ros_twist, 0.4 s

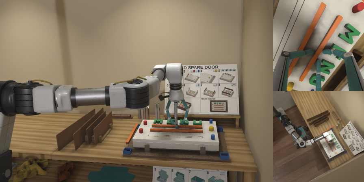R 508 -704 89, 12 -1 -99, 99 0 12, 35, tips 0 -26 199, 19 12 199, -20 12 199. Base. Camera -784 -809 609, 94 23 -25, 22 -97 -6

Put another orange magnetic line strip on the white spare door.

twist: {linear: {x: 0.008, y: 0.012, z: 0.066}, angular: {x: 0.00, y: 0.01, z: 0.07}}
gripper: {position: 0.039}
thumb: {thumb_x: 0.000, thumb_y: -0.003, thumb_z: 0.000}
index: {index_x: 0.000, index_y: 0.000, index_z: 0.000}
middle: {middle_x: -0.003, middle_y: 0.000, middle_z: 0.001}
cmd_vel: {linear: {x: 0.000, y: 0.000}, angular: {z: 0.000}}
